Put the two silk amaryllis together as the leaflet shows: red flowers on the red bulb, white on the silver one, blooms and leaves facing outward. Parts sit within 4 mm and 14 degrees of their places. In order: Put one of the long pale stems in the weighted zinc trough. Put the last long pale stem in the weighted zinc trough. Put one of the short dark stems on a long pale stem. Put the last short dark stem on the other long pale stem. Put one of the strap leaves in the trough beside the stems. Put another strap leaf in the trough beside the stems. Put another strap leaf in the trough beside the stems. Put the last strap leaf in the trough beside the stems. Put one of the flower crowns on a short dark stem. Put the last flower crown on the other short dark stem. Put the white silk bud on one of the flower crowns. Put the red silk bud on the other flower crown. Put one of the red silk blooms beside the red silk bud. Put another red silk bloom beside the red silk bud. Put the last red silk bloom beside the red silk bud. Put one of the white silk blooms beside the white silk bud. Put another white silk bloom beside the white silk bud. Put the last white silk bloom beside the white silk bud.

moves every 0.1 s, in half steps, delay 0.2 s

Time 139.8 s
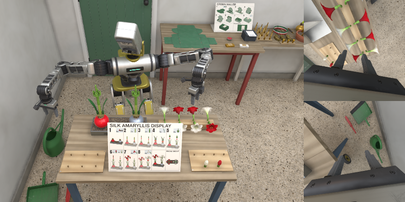C543 R336794528500600500404500528064e349748599 L569749508506600495565500576045e594707575

B520499455
L501500502 B514500467
R502498499 B508500481
L504500503
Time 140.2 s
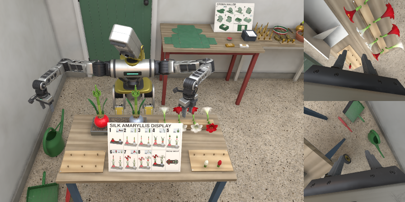C543 R328794539500600500409500541064e351748607 L556749486505600495575500566045e590707549

R501500497
hold
hold
hold
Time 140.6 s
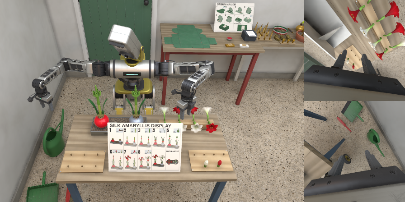C543 R328794539500600500409500542064e350748607 L555749485505600494576500566045e590708548

L511510491499504498500
L526522481496510497500
L544540464494524497500
L556554448490538494500
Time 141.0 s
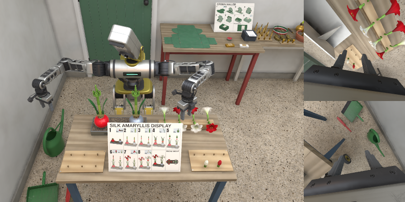C543 R328794539500600500409500542064e350748607 L558752482506600492579500561045e590709548

L561566432487546493500
L558572420484546493500
L554576413487540493500e491526471
L552578412488534495500e483524461
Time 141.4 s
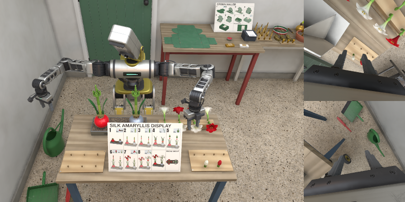C543 R328794539500600500409500542064e350748607 L570764469506598483593500537045e592715546

L552578412489530497500e476526454
L553576413490526499500
L547570419493520499500
L541564429493518499500
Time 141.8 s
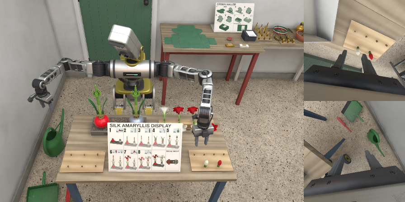C543 R328794539500600500409500542064e350748607 L581781451504597475599500515045e587721536

L530550447493514499500
L520536466493510499500
L506516483496506500500
L502504495
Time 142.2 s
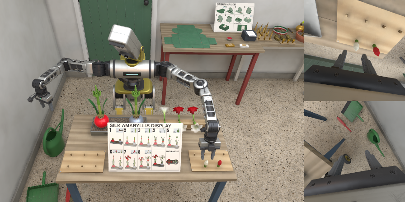C543 R328794539500600500409500542064e350748607 L588792439501596471600500503045e580730527

hold
hold
L500512500
L500524500
L500540500
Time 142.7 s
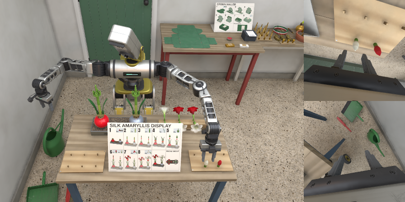C543 R328794539500600500409500542064e350748607 L588793439500596471600500503045e579731526

L500548500
L500546500
L500538500
L500530500
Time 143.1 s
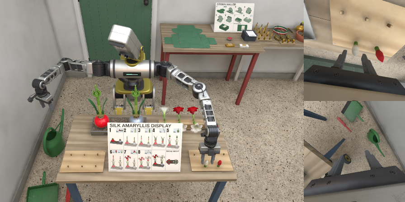C543 R328794539500600500409500542064e350748607 L588802439500596471600500503045e578735525

L500522500
L500516500
L500512500
hold
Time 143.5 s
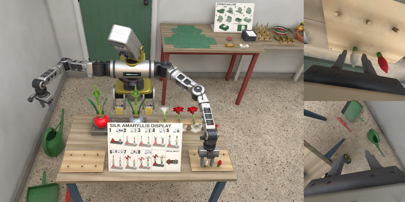C543 R328794539500600500409500542064e350748607 L588807439500596471600500503045e577738525

hold
L500500500500500500460
L500500500500500500460
L500500500500500500466
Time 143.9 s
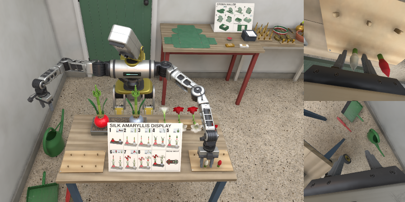C543 R328794539500600500409500542064e350748607 L588808439500596471600500503045e577739525

hold
hold
hold
L500486500
L500470500
